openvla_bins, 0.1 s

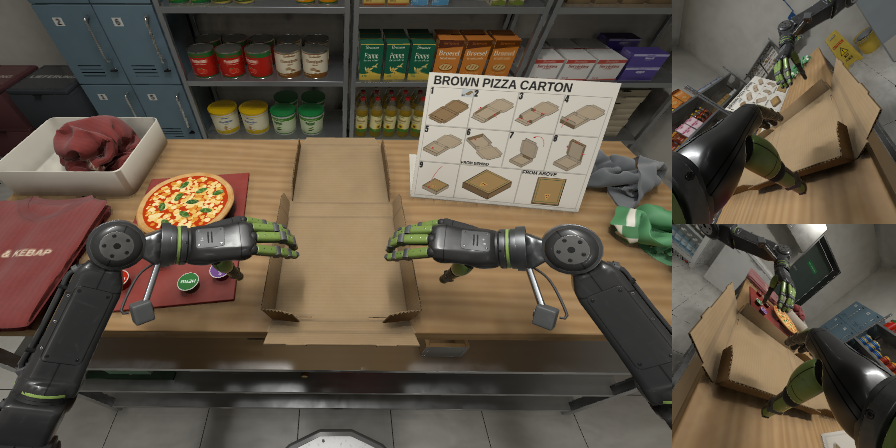R 149 77 559, -38 38 84, -88 -42 -21, 96, tips 15 -12 123, 21 105 124, 4 106 125, -12 107 121, -28 103 103. L -129 72 561, 39 38 84, -89 40 22, 96, tips 15 12 123, 21 -106 124, 4 -107 125, -12 -107 122, -28 -103 103. Base. Head 0 49. Camera 577, 0 -66 -75

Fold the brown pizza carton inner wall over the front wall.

129 131 127 135 120 120 255 128 128 128 128 128 128 128 128 128 128 128 128 128 128 128 126 130 126 135 138 138 254 128 128 128 128 128 128 128 128 128 128 128 128 128 128 128 128 128 128 128 128
